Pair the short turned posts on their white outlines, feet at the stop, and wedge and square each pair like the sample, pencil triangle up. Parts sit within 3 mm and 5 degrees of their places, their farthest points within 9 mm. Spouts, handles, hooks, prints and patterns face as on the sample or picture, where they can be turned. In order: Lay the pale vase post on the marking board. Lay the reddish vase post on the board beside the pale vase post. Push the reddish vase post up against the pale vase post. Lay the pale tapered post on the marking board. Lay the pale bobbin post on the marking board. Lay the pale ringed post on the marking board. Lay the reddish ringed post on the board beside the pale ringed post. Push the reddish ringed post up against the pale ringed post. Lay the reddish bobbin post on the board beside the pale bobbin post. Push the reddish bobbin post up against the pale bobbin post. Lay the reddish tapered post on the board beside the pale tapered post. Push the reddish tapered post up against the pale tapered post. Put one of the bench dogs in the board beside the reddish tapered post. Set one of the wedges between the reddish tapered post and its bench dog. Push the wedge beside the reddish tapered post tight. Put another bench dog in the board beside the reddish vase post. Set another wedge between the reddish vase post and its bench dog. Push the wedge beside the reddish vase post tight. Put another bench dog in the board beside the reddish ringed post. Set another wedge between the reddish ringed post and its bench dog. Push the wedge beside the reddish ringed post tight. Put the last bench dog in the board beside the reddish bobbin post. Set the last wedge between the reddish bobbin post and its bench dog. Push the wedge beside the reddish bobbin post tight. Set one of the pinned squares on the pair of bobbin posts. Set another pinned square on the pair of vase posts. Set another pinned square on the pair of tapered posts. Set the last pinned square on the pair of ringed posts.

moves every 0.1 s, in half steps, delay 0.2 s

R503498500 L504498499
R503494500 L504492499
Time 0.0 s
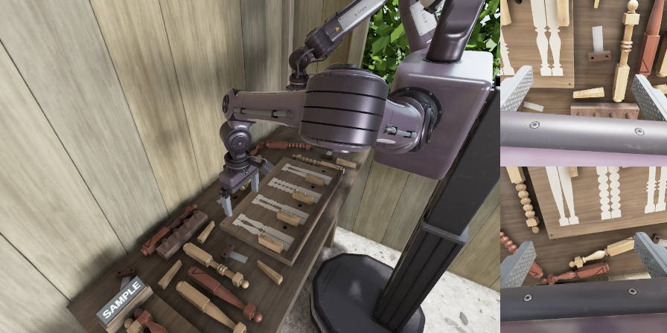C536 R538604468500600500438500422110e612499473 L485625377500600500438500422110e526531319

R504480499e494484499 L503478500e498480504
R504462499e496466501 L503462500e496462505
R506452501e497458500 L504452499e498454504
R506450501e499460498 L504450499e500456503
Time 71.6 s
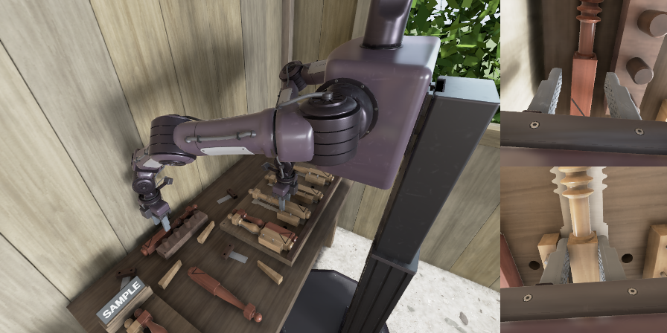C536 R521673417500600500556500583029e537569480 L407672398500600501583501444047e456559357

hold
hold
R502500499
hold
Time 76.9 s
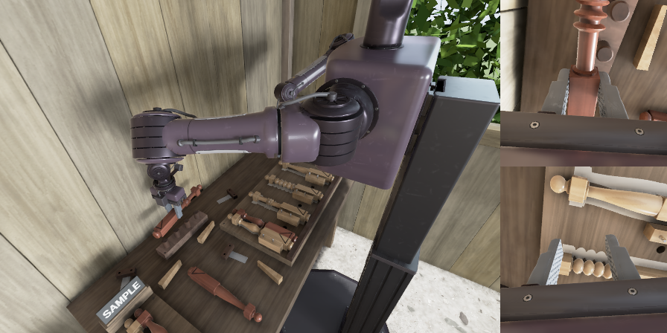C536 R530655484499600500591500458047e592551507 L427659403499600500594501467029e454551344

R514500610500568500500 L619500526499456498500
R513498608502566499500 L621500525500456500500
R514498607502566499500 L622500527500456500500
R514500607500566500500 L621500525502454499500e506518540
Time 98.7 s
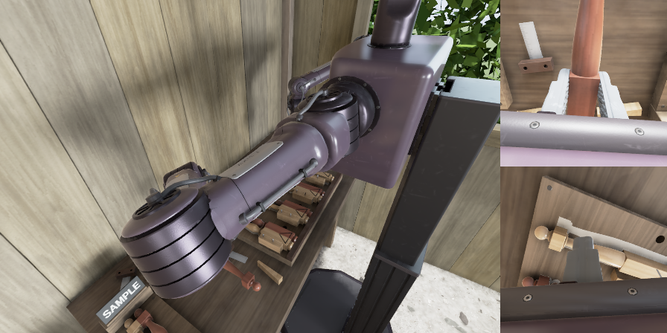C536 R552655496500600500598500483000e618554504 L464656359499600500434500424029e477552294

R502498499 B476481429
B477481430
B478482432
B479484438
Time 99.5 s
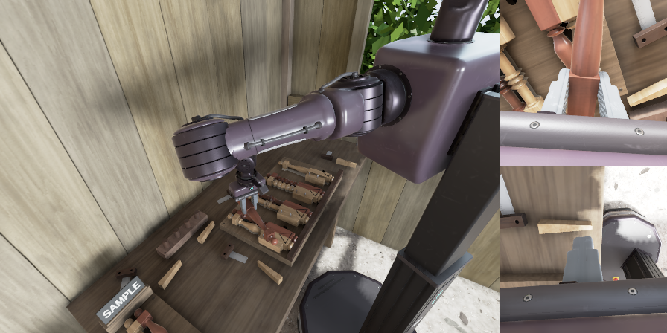C536 R623655495500600500585500447000e687554477 L491655401499600500411499454029e477552336

hold
hold
hold
L502498496500500500500
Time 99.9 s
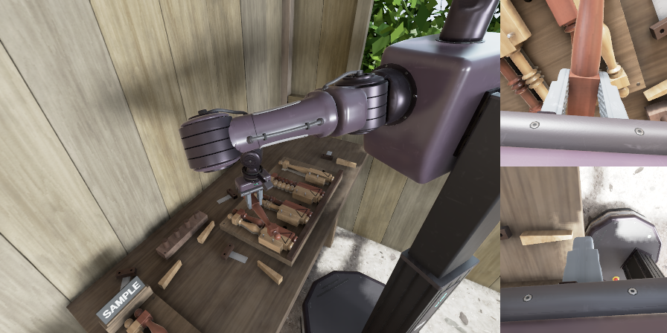C536 R627655494500600500583500445000e690554475 L492656403499600500410500457029e477552339

hold
hold
hold
hold
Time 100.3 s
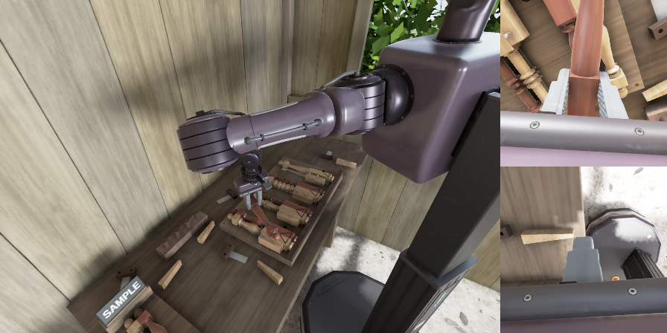C536 R627655494500600500583500445000e691554475 L492655403499600500410500457029e477552339

hold
L503498500500502500500
L513498508500510500500
L526496523500524500500
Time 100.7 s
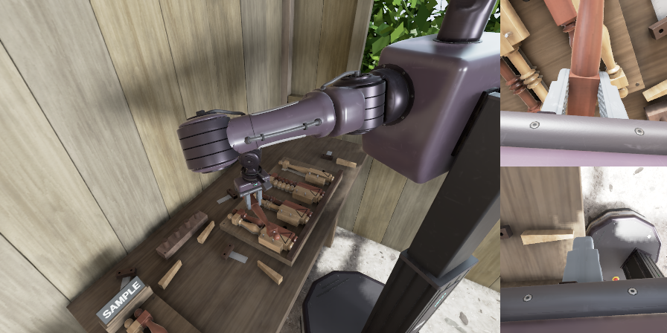C536 R627655494500600500583500445000e691554475 L492656403500600500410500457029e477552339

L544496545500546500500
L563498565500564500500
L575500579500576500500
L582498584498582501500e493518629
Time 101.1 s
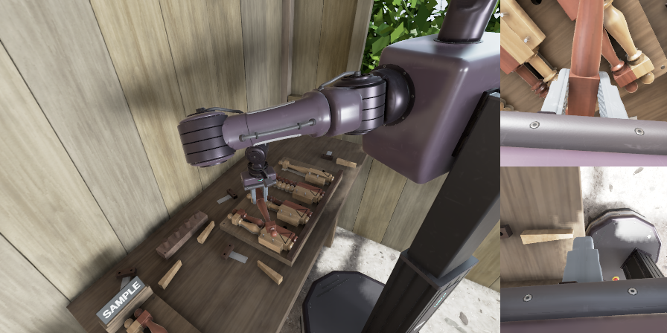C536 R627655494500600500583500445000e691554475 L501655413500600500401500489029e474555352

L584498585500584500500e508512636
L584498585501584502500
L584496585501584502500
L583496583500584500500
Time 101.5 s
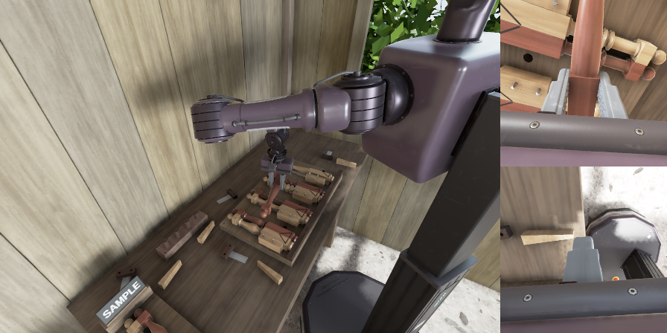C536 R627655494500600500583500445000e691554475 L519656432499600500414499551029e476558381

L584498585500584497500
L583498586502586499500e563494610
L583498586500586500500
L584500585500586500500
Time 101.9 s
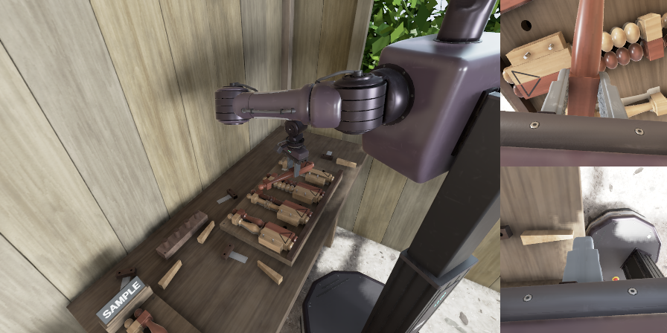C536 R627655494500600500583500445000e691554475 L538656452500600500463500593029e487559406

L583506583502584499500
L579514581502582499500
L570528571502574499500
L558542557503562500500
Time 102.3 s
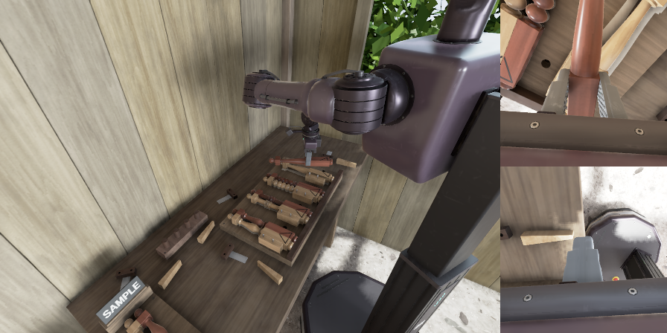C536 R627655494500600500583500445000e691554475 L556657471500600499527501596029e507558425

L534544535503538500500
L514538512502516499500
L500522500
L498506497500502500500
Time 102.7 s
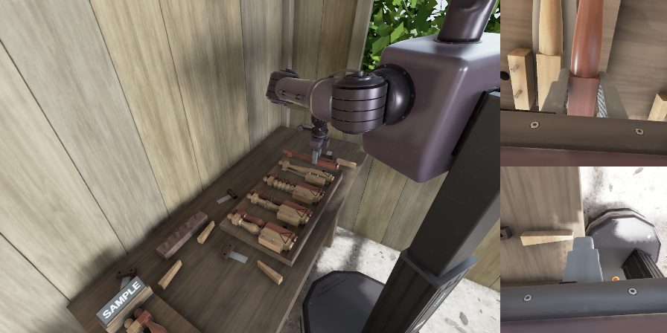C536 R627656494500600500583500445000e691554475 L565667480500600500556500583029e520562432

hold
hold
hold
hold
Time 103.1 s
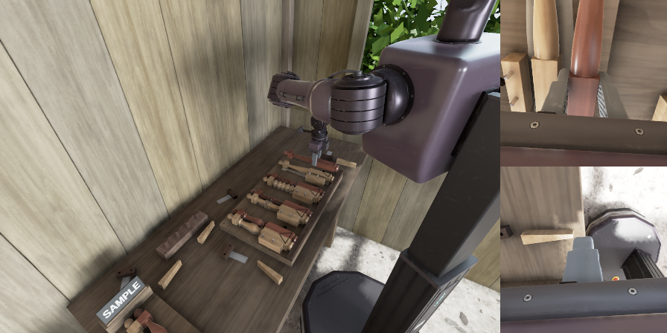C536 R627655494500600500583500445000e691554475 L565668480500600500557500582029e521563432

L497496495
hold
L497498495
hold
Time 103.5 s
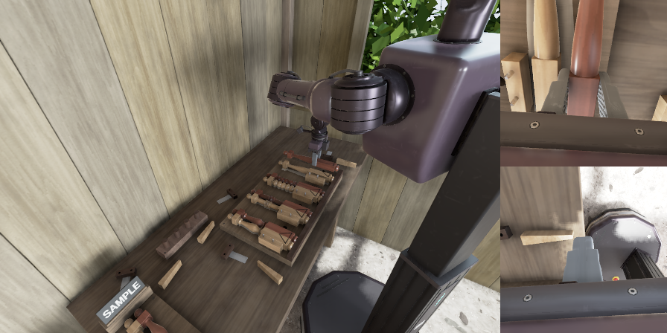C536 R627655494500600500583500445000e691554475 L565668480500600500556500583029e521563432

hold
hold
L500508497
L499518498
L498524497
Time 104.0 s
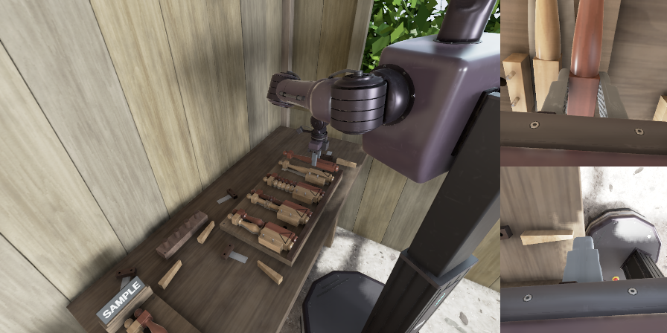C536 R627655494500600500583500445000e691554475 L565668480500600500556500583029e521563432

L498526497e513512501
L498526497e517510503
L499520498500498500510
L500510497500498500505
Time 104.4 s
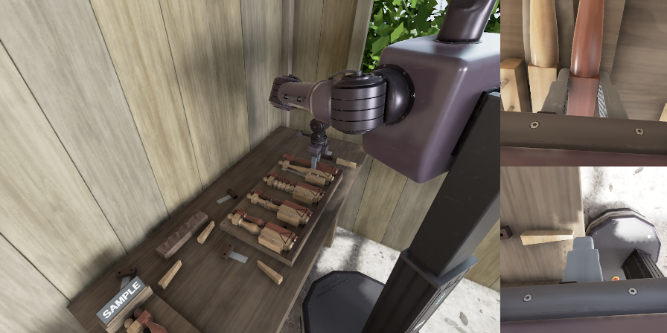C536 R627655494500600500583500445000e691554475 L564674480500600500556500583029e523566432

hold
hold
L498500497
hold
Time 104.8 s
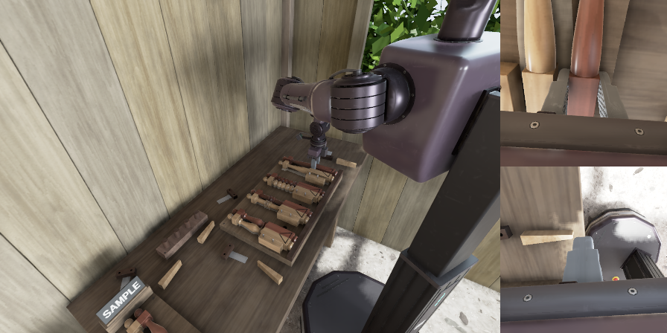C536 R627655494500600500583500445000e691554475 L565676480500600499556501583034e524567432

hold
hold
L500482497
L500466497
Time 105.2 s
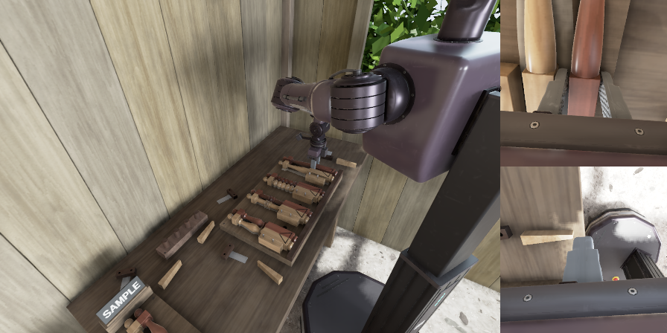C536 R627655494500600500583500445000e691554475 L564676480500600500556501583034e524567432

L503458500
L506460505500502500466
L513474515
L518490522500500500500
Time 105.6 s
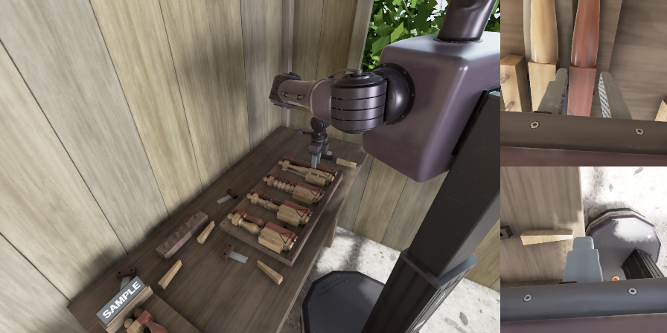C536 R627655494500600500583500445000e691554475 L565668481500600500556500583034e522563433

L517504520
L511512512
hold
hold
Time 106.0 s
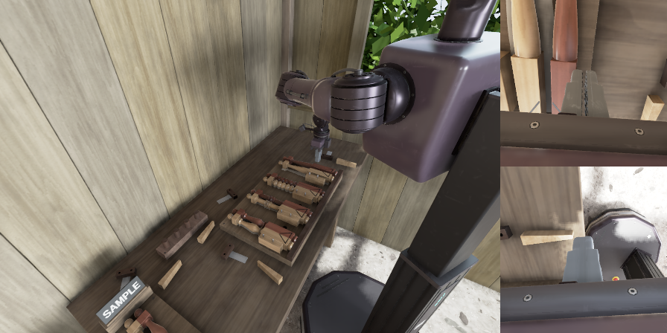C536 R627656494500600500583500445000e691554475 L569669486500600500556501583000e529564434

hold
L498502497
L499510498
L500520497
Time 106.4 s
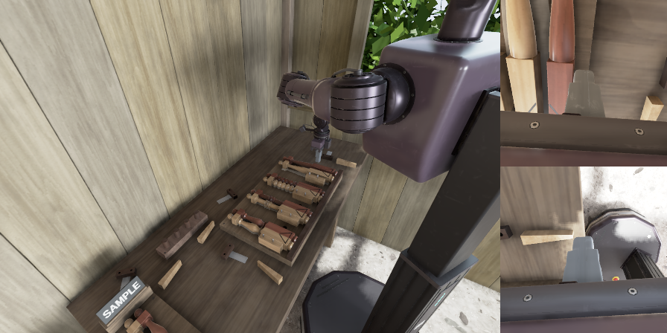C536 R627655494500600500583500445000e691554475 L569669486500600500556500583000e529564434

L498524494
L497524492
L493514490
L490502485
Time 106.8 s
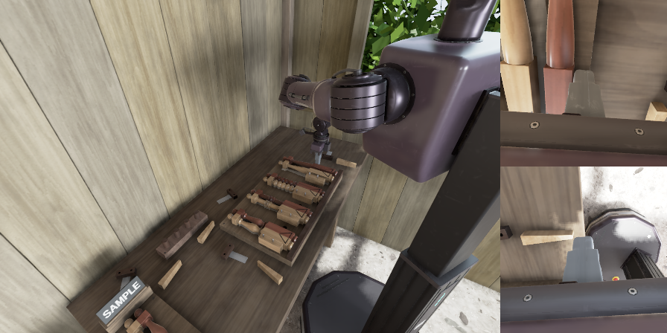C536 R627655494500600500583500445000e691554475 L568675485500600500556501583000e530567434

L489498481
L489498481
L490498483
L488498484
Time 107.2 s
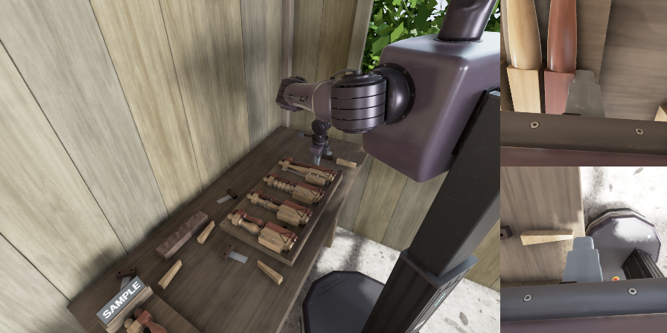C536 R627655494500600500583500445000e691554475 L566675482500600500556500583000e526567433

L488498484
L490498485
L495500489
L498500494
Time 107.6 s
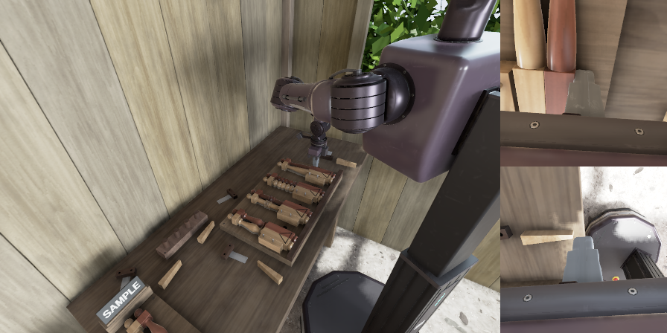C536 R627655494500600500583500445000e691554475 L564675480500600500556500583000e523567432

hold
hold
L504498502
L507494507
L507478510
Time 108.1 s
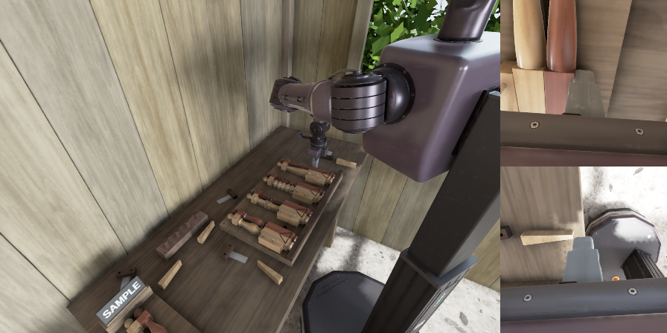C536 R627655494500600500583500445000e691554475 L565675480500600500556500583000e523567432

L505462507
L499448498
L487442492502502499500
L459452477502508499500e452462487
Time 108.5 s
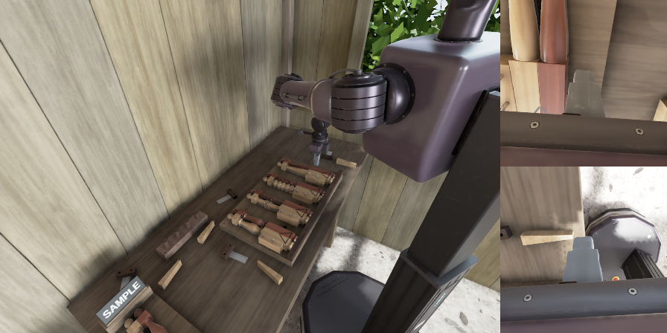C536 R627656494500600500583500445000e691554475 L566668481500600500556500583000e522563432

L428468460500514500539
L407482448500520500500
L395490442500522500500
L392494441500522500500
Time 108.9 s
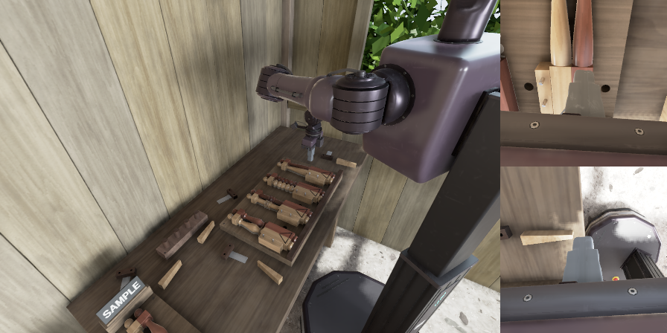C536 R627655494500600500583500445000e691554475 L552660474500600501564500577000e507555426

L394498440498522501500
L395500442500522500500e439476438
L394500440500524500500
L392498441500524500500
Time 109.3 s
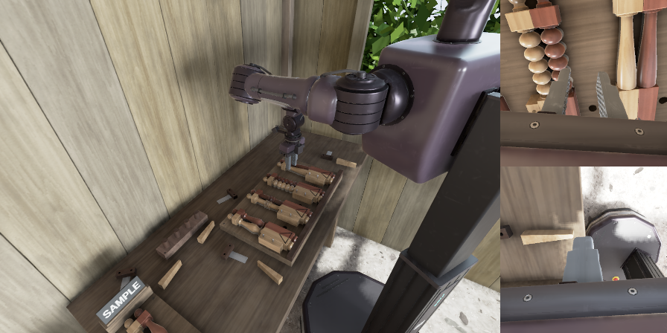C536 R627655494500600500583500445000e691554475 L528660462500600501576500565039e490550411

L392498441500522500500e454498420
L392500441500522500500e458504417
L394500440500522500500e464510415
L394498440498522501500e475508422
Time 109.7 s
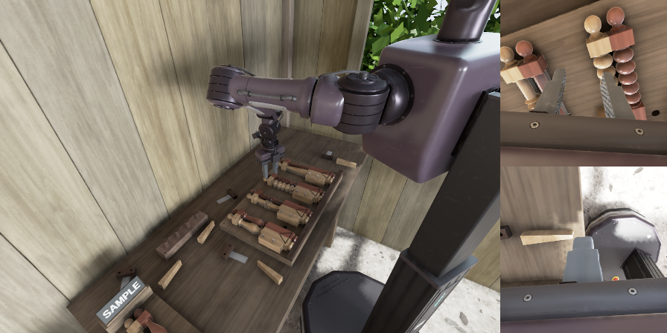C536 R627655494500600500583500445000e691554475 L504660449500600501587500550039e479548392

L395498442498522501500e483510427
L395498444500524500500e488510430
L395500442500524500500e492502440
L394500440500522500500e495496452
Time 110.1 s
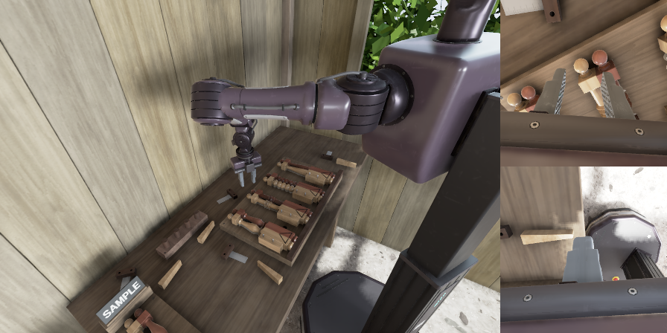C536 R627655494500600500583500445000e691554475 L480660436500600500594500534039e474550374

L394498443501522502500
L395498444501524502500
L398502442500524500500
L402506444498522501500
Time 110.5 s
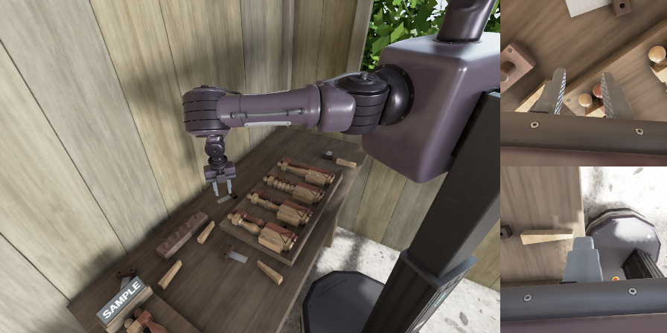C536 R627655494500600500583500445000e691554475 L456660424500600501598500517039e473549363

L411510450498520501500
L436516464501514502500e499520508
L465518481501508502500e501522509
L488512489e499512513
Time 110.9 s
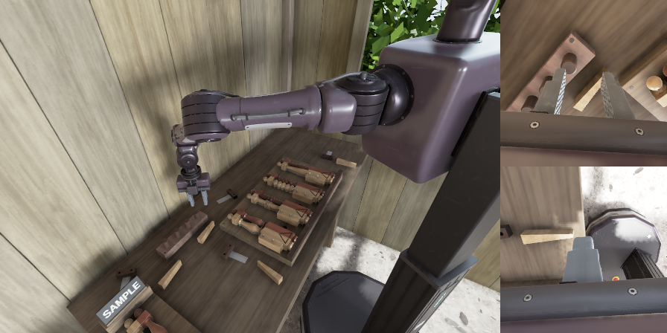C536 R627655494500600500583500445000e691554475 L437662413500600500600500503039e473551362

Le498504511
L503496500
hold
hold
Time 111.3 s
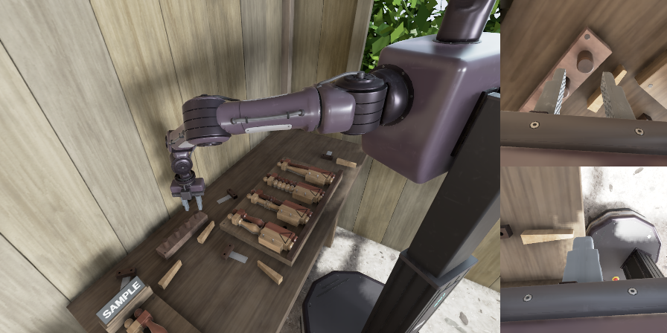C536 R627655494500600500583500445000e691554475 L435664412500600500600500502039e473553362

hold
L504498499
L506498501
hold
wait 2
